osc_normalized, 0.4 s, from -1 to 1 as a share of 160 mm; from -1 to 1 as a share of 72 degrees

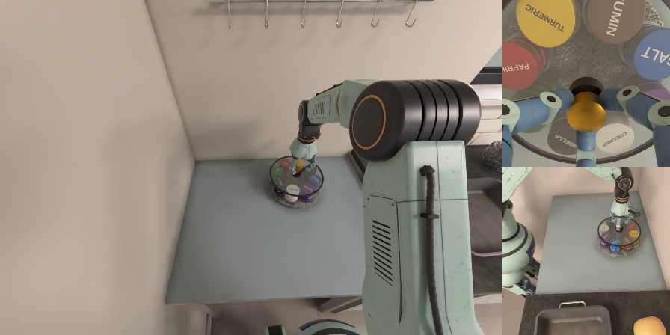R 560 3 125, 0 0 -100, -97 -25 0, 26, tips 0 -21 146, 18 11 147, -19 10 147. Base. Camera 50 207 692, 68 -2 -74, -3 -100 0

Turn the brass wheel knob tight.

[-0.004, -0.003, 0.000, 0.000, 0.000, 0.060, 0.44, 0.000, -0.062, 0.008, 0.064, 0.031, 0.004, -0.058, 0.041, 0.004, 0.000, 0.000, 0.000]
